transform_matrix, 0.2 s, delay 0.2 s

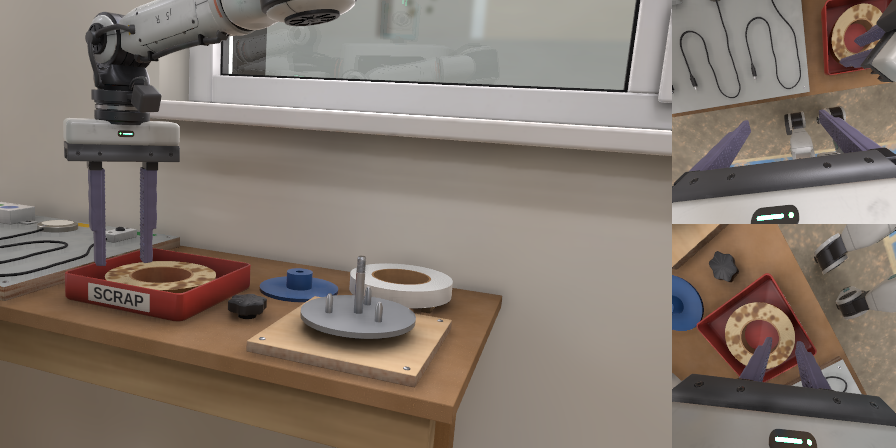R 452 -4 58, 0 0 -100, -76 65 0, 44. L 341 185 181, 0 0 -100, 0 -100 0, 128. Base. Camera -161 -528 253, 92 36 -18, 37 -93 6
right matrix: -0.646 -0.763 0.004 0.452 -0.763 0.646 0.000 -0.004 -0.002 -0.003 -1.000 0.058; gripper: 0.044
left matrix: 1.000 0.000 0.000 0.341 0.000 -1.000 0.000 0.185 0.000 0.000 -1.000 0.181; gripper: 0.128
base: 0.000 0.000 0.000

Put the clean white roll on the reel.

right matrix: -0.520 -0.854 -0.002 0.485 -0.854 0.520 0.001 -0.077 0.000 0.002 -1.000 0.092
left matrix: 1.000 0.000 0.001 0.341 0.000 -1.000 0.000 0.185 0.001 0.000 -1.000 0.181
